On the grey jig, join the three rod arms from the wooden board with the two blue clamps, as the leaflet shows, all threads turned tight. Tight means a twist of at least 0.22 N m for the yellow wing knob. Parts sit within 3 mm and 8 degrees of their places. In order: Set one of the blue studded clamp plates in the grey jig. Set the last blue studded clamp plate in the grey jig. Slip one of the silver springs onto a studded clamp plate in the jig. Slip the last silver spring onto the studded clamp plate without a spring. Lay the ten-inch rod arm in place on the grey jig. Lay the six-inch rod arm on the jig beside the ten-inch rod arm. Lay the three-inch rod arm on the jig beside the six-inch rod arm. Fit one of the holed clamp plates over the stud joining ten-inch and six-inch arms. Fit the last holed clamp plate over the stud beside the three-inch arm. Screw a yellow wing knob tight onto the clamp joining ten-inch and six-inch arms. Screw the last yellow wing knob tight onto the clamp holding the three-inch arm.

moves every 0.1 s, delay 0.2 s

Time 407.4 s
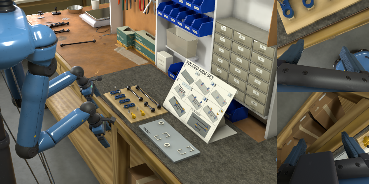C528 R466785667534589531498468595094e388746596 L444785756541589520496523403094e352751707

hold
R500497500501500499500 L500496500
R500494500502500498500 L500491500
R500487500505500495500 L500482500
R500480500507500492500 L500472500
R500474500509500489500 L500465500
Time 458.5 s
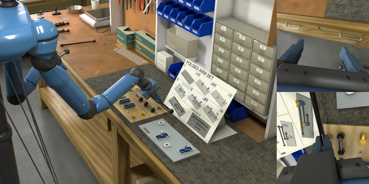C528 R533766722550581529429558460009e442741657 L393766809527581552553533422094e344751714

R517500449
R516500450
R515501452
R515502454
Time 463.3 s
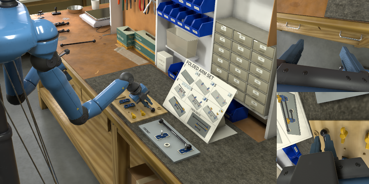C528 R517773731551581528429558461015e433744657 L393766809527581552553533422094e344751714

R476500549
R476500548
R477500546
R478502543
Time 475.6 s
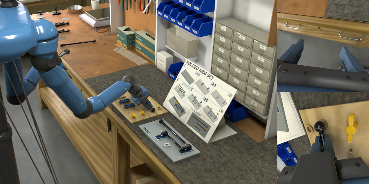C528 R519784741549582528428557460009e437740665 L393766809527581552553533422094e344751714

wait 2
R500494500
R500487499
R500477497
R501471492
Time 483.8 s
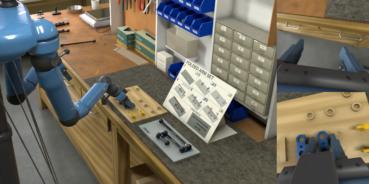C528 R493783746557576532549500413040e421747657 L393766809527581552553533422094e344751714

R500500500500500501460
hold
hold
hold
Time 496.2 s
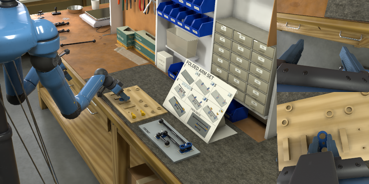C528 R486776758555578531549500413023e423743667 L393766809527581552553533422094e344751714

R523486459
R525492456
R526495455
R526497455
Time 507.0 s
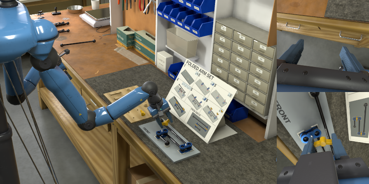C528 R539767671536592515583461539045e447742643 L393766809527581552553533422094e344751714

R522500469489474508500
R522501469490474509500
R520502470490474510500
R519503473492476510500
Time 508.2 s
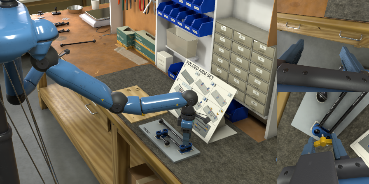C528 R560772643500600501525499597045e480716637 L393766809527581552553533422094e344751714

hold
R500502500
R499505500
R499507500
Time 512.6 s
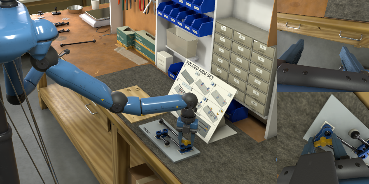C528 R560775642500600500403500524050e480715637 L393766809527581552553533422094e344751714

R500499500500496500500
R500499500500477500500
R499500500500456500500
R499500500500446500500
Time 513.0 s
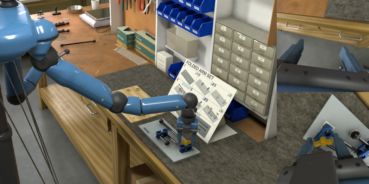C528 R560775642500600500402500517055e480715637 L393766809527581552553533422094e344751714

R500500500500444500500
R500500501500444501500
R500499500500444501500
R500499500501444500500
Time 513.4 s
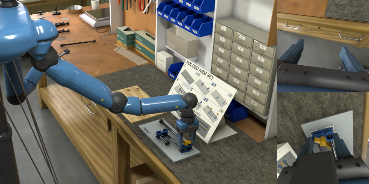C528 R560775642500600500420500440055e480715637 L393766809527581552553533422094e344751714

R500500500501444500500
R500500500500444500500
R500499500500444500500
R500499500500444500500
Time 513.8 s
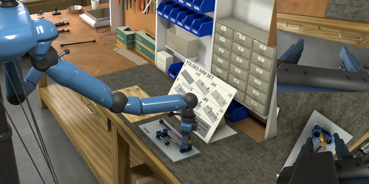C528 R560775643500600500492500400055e480715637 L393766809527581552553533422094e344751714

R500500500500444500500
R500500500500444500500
R500500500500444500500
R500500500501444500500
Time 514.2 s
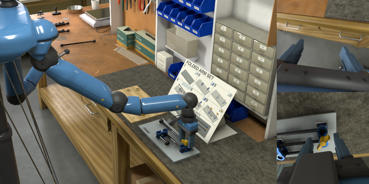C528 R560775643500600500571500429055e480715637 L393766809527581552553533422094e344751714

R499500500501444500500
R500499500500444499500
R500499500500444499500
R500500500500444500500
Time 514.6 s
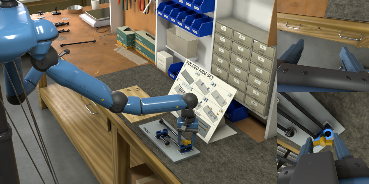C528 R560775643500600500600500507055e480716637 L393766809527581552553533422094e344751714

R499500500500444500469
R500499500500444500500
R500500500500448500460
R500500500500468500460
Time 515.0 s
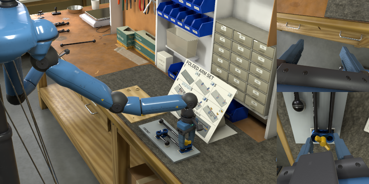C528 R560775643500600500568500573055e480716637 L393766809527581552553533422094e344751714

R499500500500489500464
hold
hold
hold
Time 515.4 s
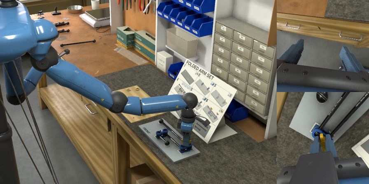C528 R560775643500600500524500597016e480716637 L393766809527581552553533422094e344751714

R500499500500504500500
R500499500500524500500
R500499500500545500500
R500499500500554500500
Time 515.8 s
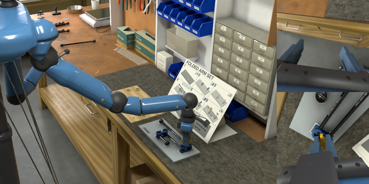C528 R560775643500600500539500592016e480715637 L393766809527581552553533422094e344751714

R500500500500556500500
R500500500500557500500
R499500500500556500500
R499499500500556500500
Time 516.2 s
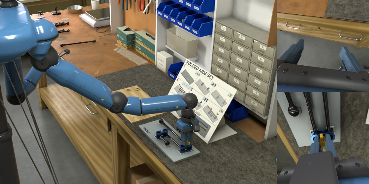C528 R560775643500600500595500532016e480716637 L393766809527581552553533422094e344751714

R500499500500556501500
R500499500500556501500
R499500500500556500500
R499500500499556500500
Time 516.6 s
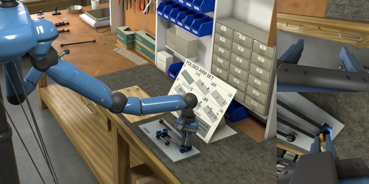C528 R560775643500600500586500449016e480715637 L393766809527581552553533422094e344751714

R499500500500556501500
R499500500500556501500
R499500500500556500500
R499500500500556500500
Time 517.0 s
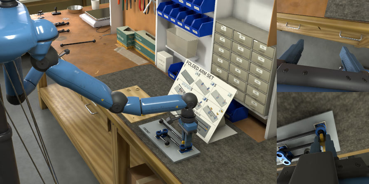C528 R560776643500600500529500404016e480716637 L393766809527581552553533422094e344751714

R499500500500556500500
R500499500500556501500
R500499500500556501500
R499500500500556500500
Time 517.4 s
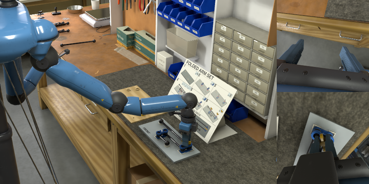C528 R560776643500600499438499422016e480715637 L393766809527581552553533422094e344751714

R499500500500556500500
R500499501500556500500
R500499501500552500500
R500499501500533500500
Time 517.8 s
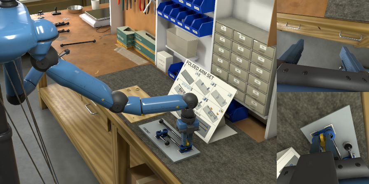C528 R560776642499600500401499485016e480715637 L393766809527581552553533422094e344751714

hold
hold
hold
hold
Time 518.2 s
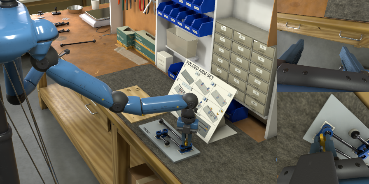C528 R560776643499600500403499524016e480715637 L393766809527581552553533422094e344751714

R499499500501500500539
hold
hold
hold
hold
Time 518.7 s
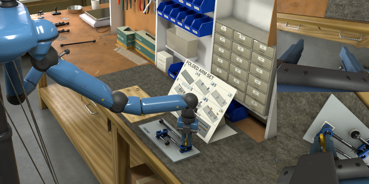C528 R560776643499600500403499524016e480715637 L393766809527581552553533422094e344751714

R500500500
hold
hold
R500500500500497500500
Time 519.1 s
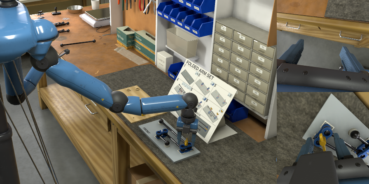C528 R560776643499600500403499524055e480715637 L393766809527581552553533422094e344751714

R500499500500477499500
R500499500500455499500
R499500500500446500500
R499500500500444500500
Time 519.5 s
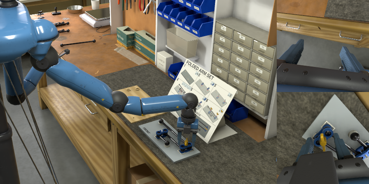C528 R560776643500600500400500510055e480715637 L393766809527581552553533422094e344751714

R500500499500444500500
R500500499500444500500
R500499500500444500500
R500500500500444500500
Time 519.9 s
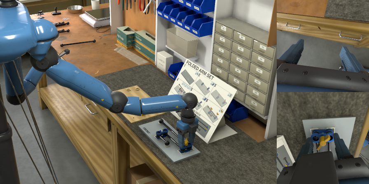C528 R560776643500600500434500425055e480715637 L393766809527581552553533422094e344751714

R500500500500444500500
R500499500500444500500
R500499500500444500500
R500500500500444500500
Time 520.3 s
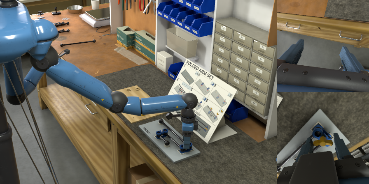C528 R560776643500600500514500401055e480715637 L393766809527581552553533422094e344751714

R499500500500444500500
R499500500500444500500
R500500500500444500500
R500500500500444500500
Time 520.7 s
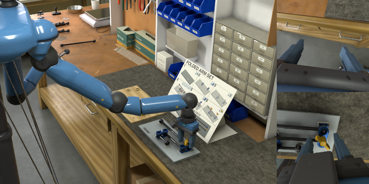C528 R560776643500600500578500437055e480716637 L393766809527581552553533422094e344751714

R500499500500444500500
R500499500500444500500
R500499500501444500500
R500500500501444500500
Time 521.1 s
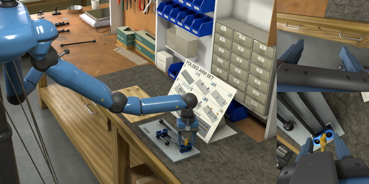C528 R560776643500600500596500528055e480716637 L393766809527581552553533422094e344751714

R500500500500444500500
R500500500500448499460
R500499500500468500460
R499500500500490500460
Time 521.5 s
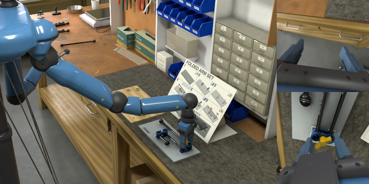C528 R560776643500600500542500591055e480715637 L393766809527581552553533422094e344751714

hold
R500500500500500500500
R500499500500500500490
R500499499500504500490
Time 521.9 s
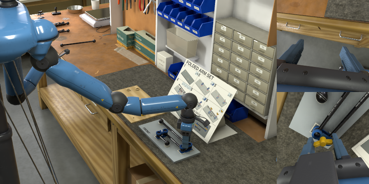C528 R560776643500600500525500597046e480716637 L393766809527581552553533422094e344751714

R500499499500524500490
R500499500500545500500
R500499500500554500500
R500499500499556500500
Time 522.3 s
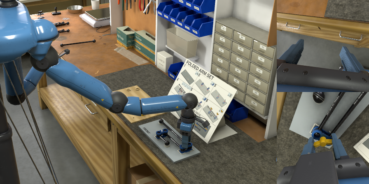C528 R560776643500600501540500592045e480715637 L393766809527581552553533422094e344751714

R500499500499556500500
R500499499500556500500
R499499499500556500500
R499499499500556500500
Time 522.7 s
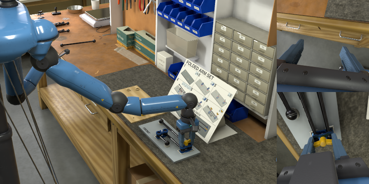C528 R560776643500600500598500522045e480716637 L393766809527581552553533422094e344751714

R500500500500556500500
R500500500500556500500
R500499500500556501500
R499499500500556501500
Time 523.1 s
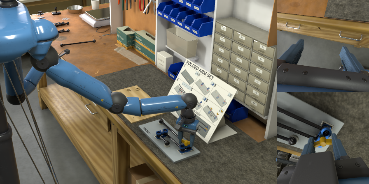C528 R560776643501600500580500440045e480716637 L393766809527581552553533422094e344751714

R499499500500556500500
R499499500500556500500
R499499501500556500500
R499499501500556500500
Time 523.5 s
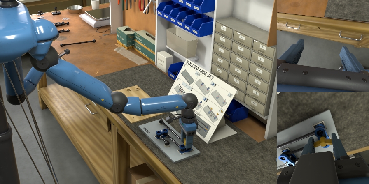C528 R560776642500600500507500400045e480716637 L393766809527581552553533422094e344751714

R499499501500556500500
R499499501500556500500
R500499501501556500500
R500499501501556500500
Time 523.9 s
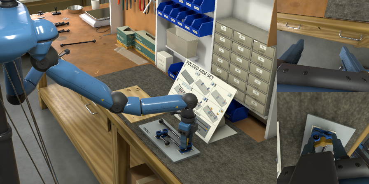C528 R560776642500600499438499422045e480716637 L393766809527581552553533422094e344751714

R499499501501556500500
R499499501500552500500
R499499501500533500500
hold
